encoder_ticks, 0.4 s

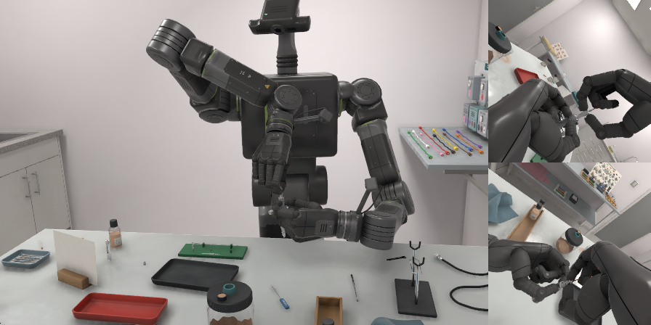R joints 125 15 -120 117 72 -76 119, 439 -45 193, 8 -4 -100, 96 -27 9, 1, tips 17 33 107, 19 54 109, 6 44 74, -10 40 66, -21 39 59. L joints 33 10 -27 74 118 -72 14, 433 -48 173, -67 -72 18, -73 68 0, 0, tips 18 -35 106, 19 -55 108, 7 -45 63, -10 -43 56, -22 -42 51. Torso joints 369. Base. Camera 1378 -68 502, -97 -5 -24, -4 100 -4
3467,2214,681,3374,2871,1188,3397,1,17,33,107,19,54,109,6,44,74,-10,40,66,-21,39,59,2428,2162,1740,2890,3389,1234,2211,0,18,-35,106,19,-55,108,7,-45,63,-10,-43,56,-22,-42,51,369,0,0,2048

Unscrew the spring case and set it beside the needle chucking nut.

3464,2355,658,3426,2764,1436,3060,0,18,41,102,21,49,104,6,44,71,-10,40,63,-20,39,56,2429,2162,1740,2890,3389,1235,2211,0,21,-55,94,24,-35,90,7,-45,63,-10,-42,57,-22,-42,51,369,0,0,2048
